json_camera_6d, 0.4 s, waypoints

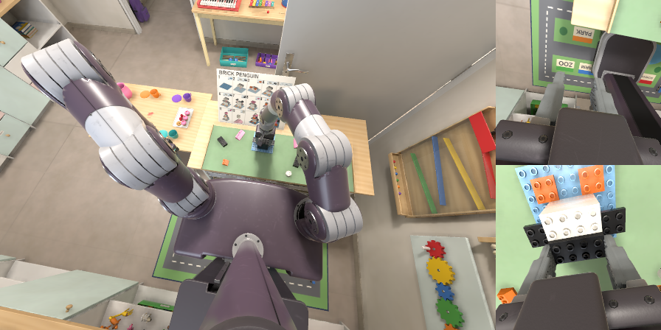R 88 -129 922, 0 37 93, 98 17 -7, 63. L -335 -25 749, 0 36 93, 99 16 -6, 36. Base. Camera 898, 0 -36 -93
{"right": {"position": [0.088, -0.129, 0.922], "rotation": [0.185, -0.915, 0.360, 0.983, 0.172, -0.068], "gripper": 0.063}, "left": {"position": [-0.335, -0.025, 0.749], "rotation": [0.168, -0.918, 0.359, 0.986, 0.156, -0.063], "gripper": 0.036}, "base": [0.000, 0.000, 0.000]}

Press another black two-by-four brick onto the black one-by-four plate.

{"right": {"position": [0.087, -0.130, 0.925], "rotation": [0.185, -0.915, 0.358, 0.983, 0.173, -0.068], "gripper": 0.053}, "left": {"position": [-0.335, -0.024, 0.749], "rotation": [0.168, -0.918, 0.360, 0.986, 0.156, -0.063], "gripper": 0.036}, "base": [0.000, 0.000, 0.000]}
